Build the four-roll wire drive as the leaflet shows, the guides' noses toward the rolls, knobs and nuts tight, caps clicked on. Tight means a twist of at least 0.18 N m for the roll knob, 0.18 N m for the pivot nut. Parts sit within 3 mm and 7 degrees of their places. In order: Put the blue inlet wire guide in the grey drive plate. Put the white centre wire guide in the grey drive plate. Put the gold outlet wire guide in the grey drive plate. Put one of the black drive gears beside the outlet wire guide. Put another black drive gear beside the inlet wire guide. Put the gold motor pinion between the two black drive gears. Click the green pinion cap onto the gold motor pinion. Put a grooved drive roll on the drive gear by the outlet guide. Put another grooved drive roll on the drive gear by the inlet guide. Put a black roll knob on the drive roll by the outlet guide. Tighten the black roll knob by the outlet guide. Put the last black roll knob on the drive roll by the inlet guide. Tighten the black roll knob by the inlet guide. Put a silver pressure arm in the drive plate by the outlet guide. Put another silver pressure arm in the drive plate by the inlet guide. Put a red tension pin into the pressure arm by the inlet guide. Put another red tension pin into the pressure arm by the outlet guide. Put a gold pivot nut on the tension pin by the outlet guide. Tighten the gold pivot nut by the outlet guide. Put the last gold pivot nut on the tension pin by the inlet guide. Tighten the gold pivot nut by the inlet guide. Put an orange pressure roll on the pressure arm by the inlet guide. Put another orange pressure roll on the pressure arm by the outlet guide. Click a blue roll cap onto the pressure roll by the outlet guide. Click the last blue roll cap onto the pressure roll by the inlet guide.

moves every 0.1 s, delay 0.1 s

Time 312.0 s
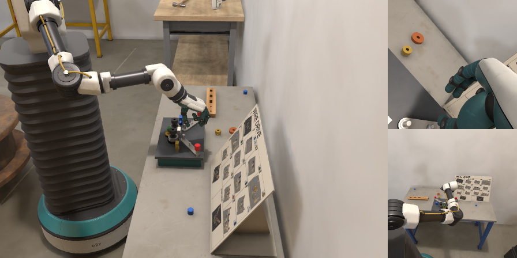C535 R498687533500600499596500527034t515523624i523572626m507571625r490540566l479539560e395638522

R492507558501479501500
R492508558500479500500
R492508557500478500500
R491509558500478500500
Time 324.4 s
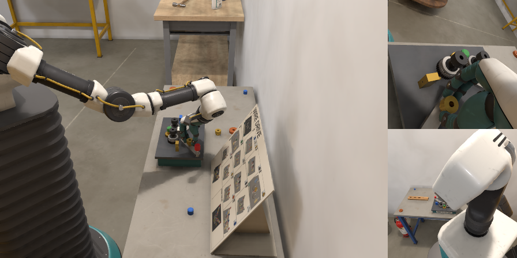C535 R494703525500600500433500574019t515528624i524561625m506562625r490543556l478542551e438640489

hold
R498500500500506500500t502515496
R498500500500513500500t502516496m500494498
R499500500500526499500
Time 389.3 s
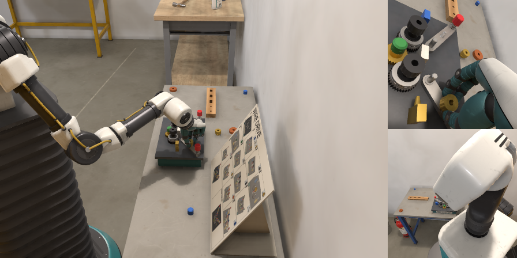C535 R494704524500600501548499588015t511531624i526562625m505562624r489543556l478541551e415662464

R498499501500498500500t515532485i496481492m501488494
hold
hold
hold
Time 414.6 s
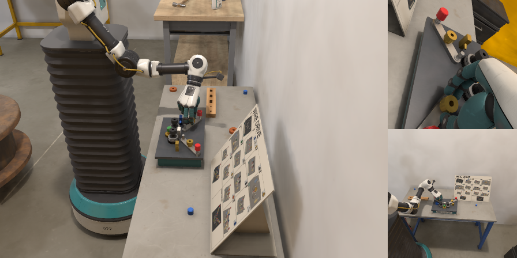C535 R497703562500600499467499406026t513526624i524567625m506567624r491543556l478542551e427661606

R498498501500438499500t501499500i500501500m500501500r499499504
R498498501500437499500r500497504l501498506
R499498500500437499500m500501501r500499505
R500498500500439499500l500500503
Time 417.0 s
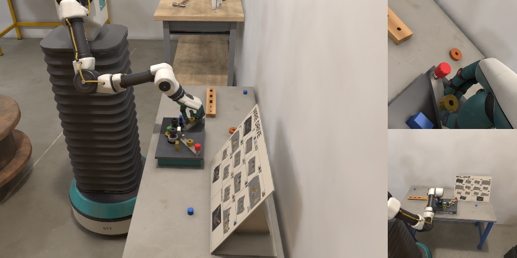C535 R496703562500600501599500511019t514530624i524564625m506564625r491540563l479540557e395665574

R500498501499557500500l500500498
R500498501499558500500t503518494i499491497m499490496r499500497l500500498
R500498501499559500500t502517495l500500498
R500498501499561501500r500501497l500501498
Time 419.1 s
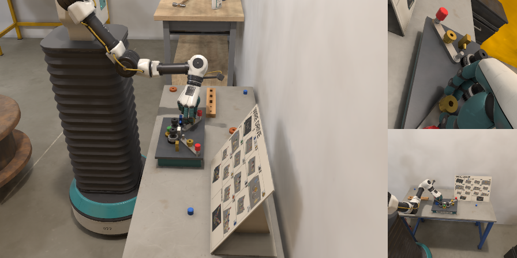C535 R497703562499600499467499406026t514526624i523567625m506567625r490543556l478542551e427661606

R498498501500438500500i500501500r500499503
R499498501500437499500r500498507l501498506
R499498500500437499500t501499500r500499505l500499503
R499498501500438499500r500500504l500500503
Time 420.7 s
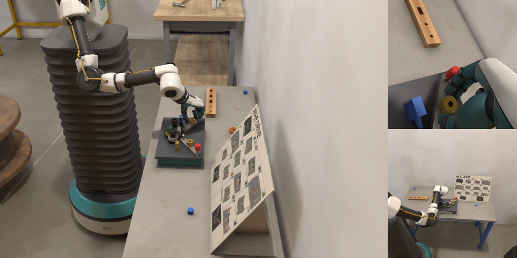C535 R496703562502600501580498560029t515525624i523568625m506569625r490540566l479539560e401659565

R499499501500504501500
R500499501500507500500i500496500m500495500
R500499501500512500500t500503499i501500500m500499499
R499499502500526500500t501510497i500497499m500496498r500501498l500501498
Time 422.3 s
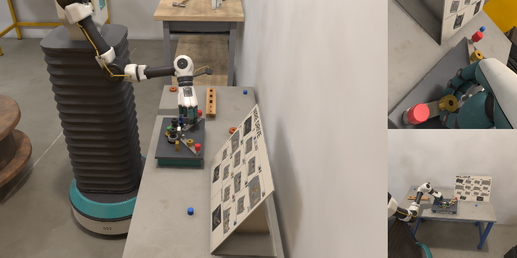C535 R496703562500600499505499400019t515530624i524564625m507563625r490541557l478541552e417666606

R500498501499537501500
Rt503513496i499494498m499494497r500502499
hold
Rt504513496
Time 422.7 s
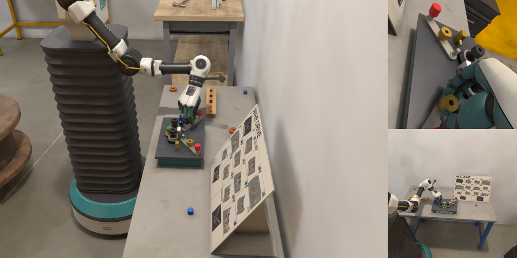C535 R496703562498600499453498412019t514530624i524564625m506564625r490542556l478542551e431658606

R499497500t503514496i499493498m500493498
R499497500500499500500t501507498i499497499m500497499
R499498500500497500500t499500500i500501500m500501500
R499498501500494500500t499498500i500502500m500503500
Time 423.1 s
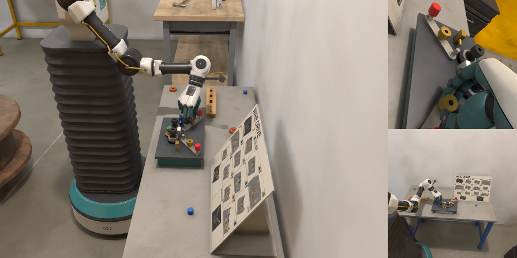C535 R496703562498600499453498412019t515530624i524564625m506563625r490543556l478542551e431658606

R499498501500492500500t500497500i500503500m500503500
R499498501500478500500m500502500
R499499501500458500500i500501500
R498499502500443500500t500499500m500502500r500499502l500499501
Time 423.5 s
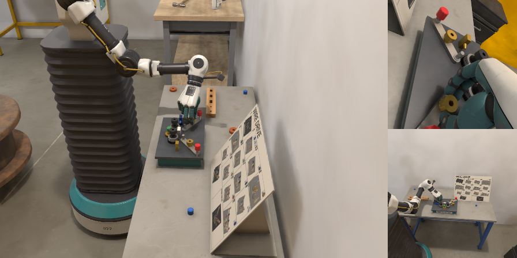C535 R497703562498600499467499405025t515527624i524567625m506566625r490543556l478542551e427661606

R498498501500438499500t500499500r500498506l501498505
R499498501500437499500i500501500r500499504l500499503
R499498501500437499500t500499500m501501500r500497504l501499505
R499498501500439499500r500498504l500499504
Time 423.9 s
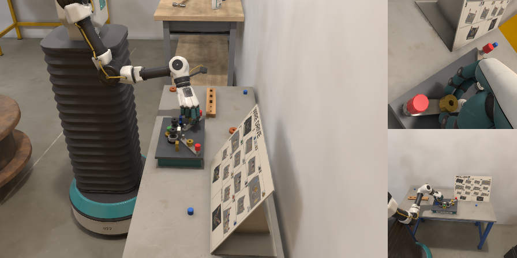C535 R496703562499600499546499411027t515526624i524568625m506568625r490541561l478540555e408670603

R500498501500441499500l501499503
R500498501501443499500l500500502
R500498501501444499500r500501502
R500498501501445500500l500500501
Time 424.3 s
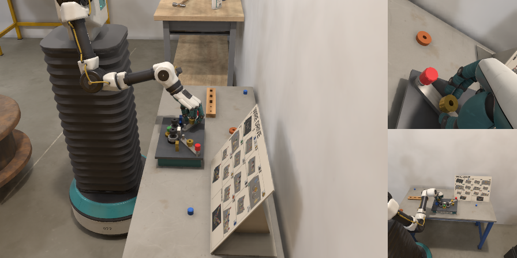C535 R496703562500600498594499465028t514525624i524568625m507569625r490539564l479539559e395669585

R500498501501446500500
R500498501502448500500
R500497501502462500500
R500497501502481499500
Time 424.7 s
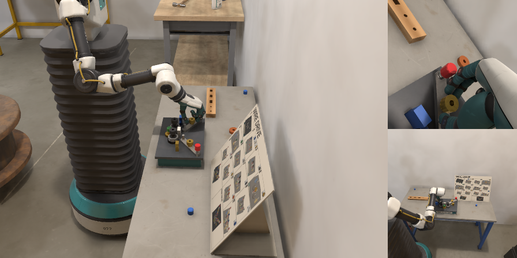C535 R496704562501600499589500546028t514525624i524568625m507569625r490540566l478539560e398661568

hold
R499498501
hold
R500498501500501501500t501504500i500497500m500496500
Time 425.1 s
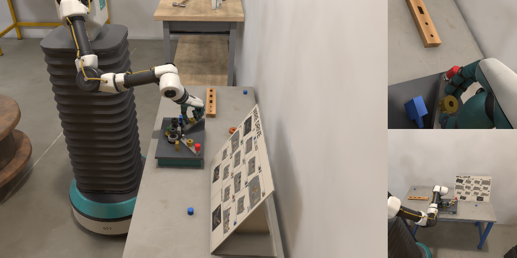C535 R496703562502600500580498560028t514525624i524568625m507569625r490540566l478539560e401659565

R500499501500503501500
R500499501500505500500m500496500
R499499501500507500500t500498500i500497500m500497500
R499499502500514500500t500500501i500502500m499500500
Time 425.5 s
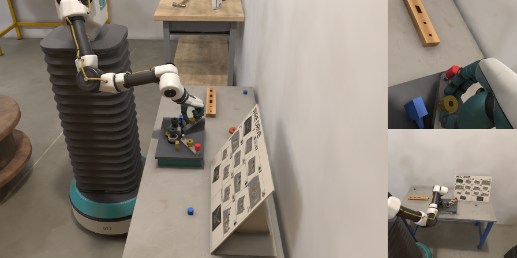C535 R496703562502600500582498557023t515528624i524566625m507565625r490540566l478539560e400659566

R499499502499529500500t501508499i499499500m500497499r500500499l501500499
R499499501499543500500t501514497i499496499m500494498r500500497l501500497
R500498502499550500500t501516495i499493498m500493497
R500498502499552500500t502516494i499493498m499491496r500500497l501500497
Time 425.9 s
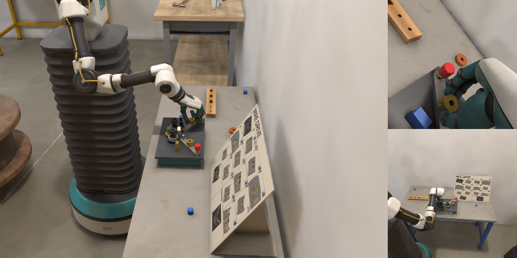C535 R496703562501600500594499533021t515529624i523565625m506565625r490540565l479539559e395663571

R501498502499554500500r500500497
R501498502499556500500i499493498l500500498
R501497502499557500500r500500497l500500498
R501497501498560500500t503516495l500500498
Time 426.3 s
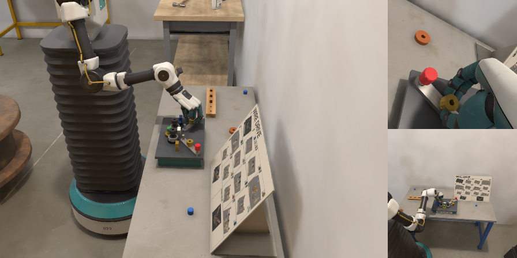C535 R496704562500600499588499453018t514531623i523564625m506563624r490540561l479539555e397671590

R501498501498562501500r500501497l500501498
R501497501499563501500
R501497501499563501500
R501497501499563501500r500501499l500501498
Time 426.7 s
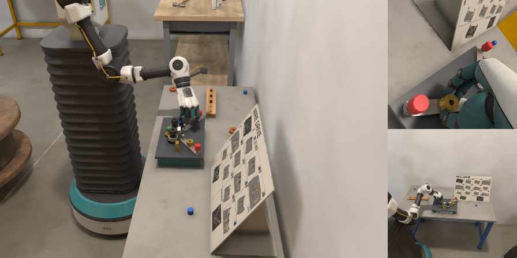C535 R496704562499600499524499403018t515531623i523564625m506563624r490541558l479540553e413668605

R500497501499556501500
R499496500499535501500
Ri499493498r499501499
hold
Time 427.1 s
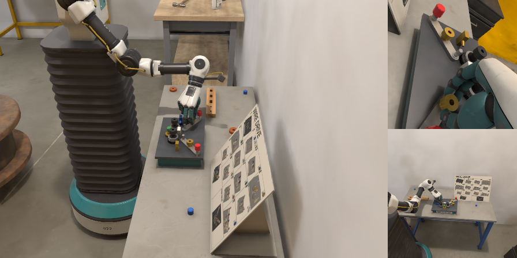C535 R496704562498600499457498410018t515531623i523564624m506563624r490541557l478541551e431659606

hold
R499497501500498500500t501510497i499495498m500495498
R500497501500496500500t500503500i500499500m500499500
R500497501500493500500t500499500i500502500m500502500
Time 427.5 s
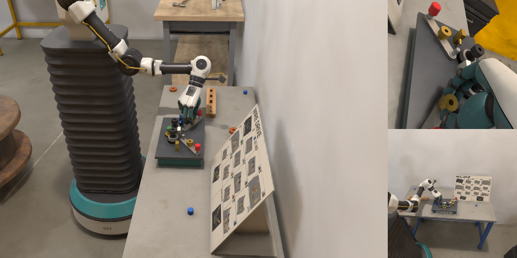C535 R496704562497600499453498412018t515530624i523564624m506563624r490542556l478541551e431658606

R499497501500488500500t500498500i500503500m500503500
R499498501500470500500
R499499501500451500500i500499500
R498499501500440500500i500499500
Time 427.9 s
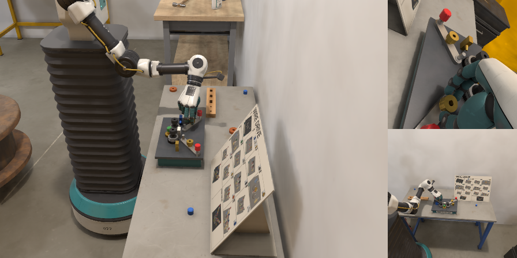C535 R496703562498600499465498406023t515528624i523567624m505565624r490542556l478541551e426662606

R498498501500437499500i500499500
R498499501500437499500
R499499501500438499500
R499498501500440499500
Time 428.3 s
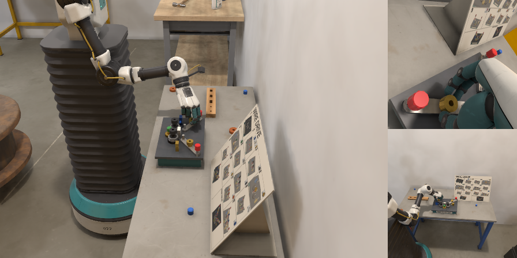C535 R496703562499600498554499416024t515527624i523566624m505566624r490542556l478541551e406670602

R500498502500443499500
R500498502501445499500
R500499501501447500500t500499500m500501500r500500501
R499499501501447500500
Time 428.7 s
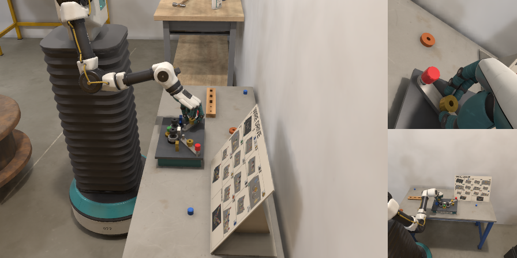C535 R496703562501600497598498480024t515527624i523566624m505566624r490542556l478541551e395669584

R500498501501447500500l500500501
R500497501502450500500t500499500i500501500m500501500r500500503l500499503
R500497501502466500500i500502501m501501501r500499504
Rm501501501l501498505
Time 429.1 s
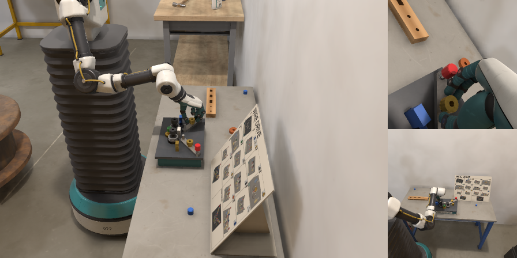C535 R496703562502600498587499549025t515526624i523566624m505567624r490542558l478541552e398661568

R499498501501497500500t500499500r500498504l501499504
R499498501l501499504
Rr500500502
Rm500501500r500500502
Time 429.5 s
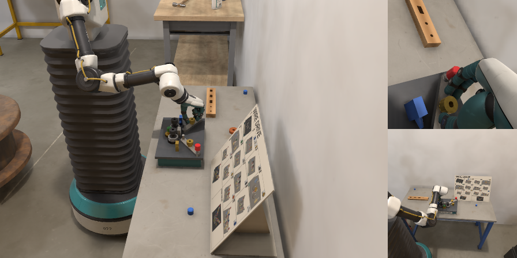C535 R496703562503600500580498560028t515525624i524568625m506568625r490540563l479539557e400659566

Ri500501500r500500502l500500501
R500499501
R500500501
hold
hold
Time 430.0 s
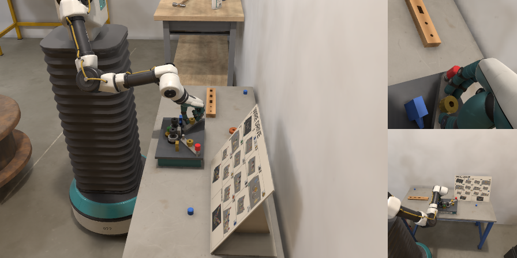C535 R496704562503600500580498560029t515525624i524569625m506569625r490540565l479539559e400659566

R500498501
hold
R500498501500501500500t500503501i500495500m500495500
R499498501500503500500
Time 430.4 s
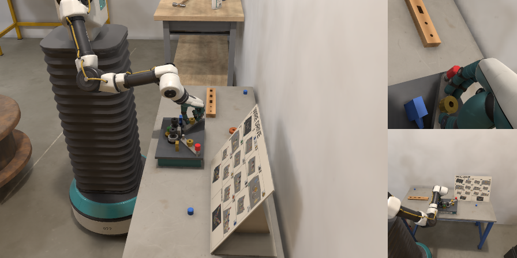C535 R496704562503600500580498560029t515525624i524569625m506569625r490540565l479539559e401659566

R499499502500505500500t500504500i500495500m500495500
R499499502500507500500t500504499i500499499m500499499
R500499502500516500500t501510497i499497499m500497498r500501498l500501498
R500499501499533500500t502515495i499495498m500495497r500500497l501500497
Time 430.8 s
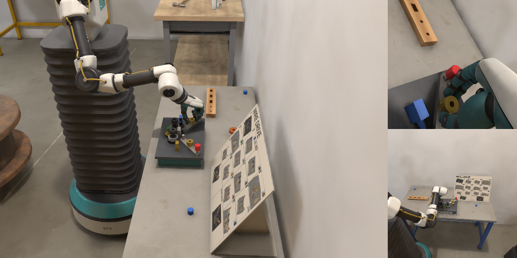C535 R496704562502600500584498555022t515527625i524564625m506564625r490540565l479539559e399660566

R500499502499546500500t502517495i499493498m499493497r500500497l501501497
R500498503500551500500r500500497l501501498
R501498502500552499500t503517495i499491498m500492498r500500497l501501498
R501498502499554500500i499491497r500500497l500500498
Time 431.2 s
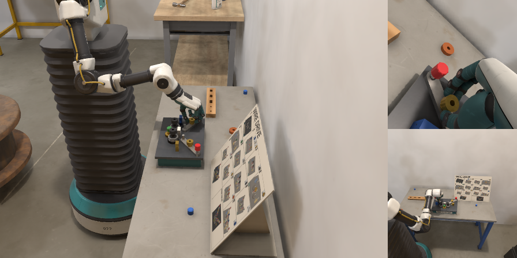C535 R496704562501600499600499495019t514530624i523563625m506564624r490540561l479540556e394666576

R501498502499556500500t504518495i499491497m500491497l500500498
R501498502499558500500t503517495m499492497r500501497l500500498
R500498502499560500500t503516496i499492498l500501498
R500498502499562501500t504514496i499493498m500493498r500501498l500501498
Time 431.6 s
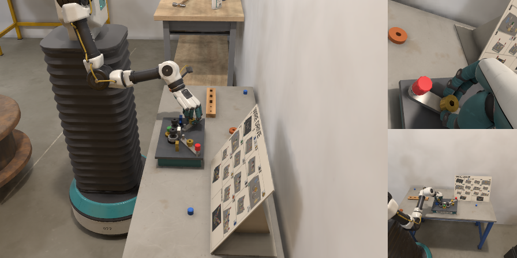C535 R496704562501600498575498434018t514530624i524563625m506563625r490540559l479540553e401671597

R501498502499563501500m500494498r500501499
R501498502499563501500t503512497i498493498r500501499l500501499
R501498502500563501500t503511497
R500498501500552501500m500494498r499501499
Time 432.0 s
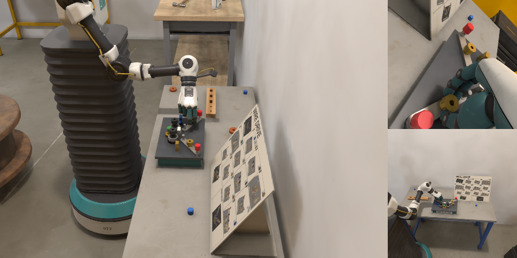C535 R496704562499600498488498401019t514530624i524563625m506564625r490542556l478542551e419666607

R499497501499530501500t503510497i499493498
R499497502m500495498
R499497502500502500500i499494498r500501500
hold
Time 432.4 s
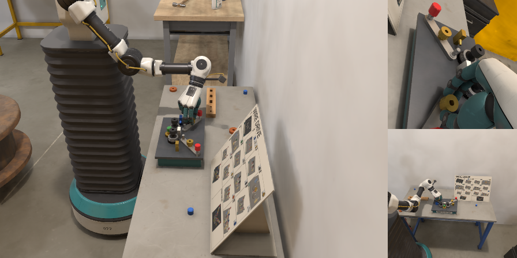C535 R496704562497600498453497412019t515530624i524563625m506564625r490542556l478542551e432658606

Rt502508498i499494498
R500498501500498500500t500503499i500498499m500498499
R500498501500496500500t500499500i500501500m500501500r500499500
R500498501500493500500t500497500i500503500m500503500
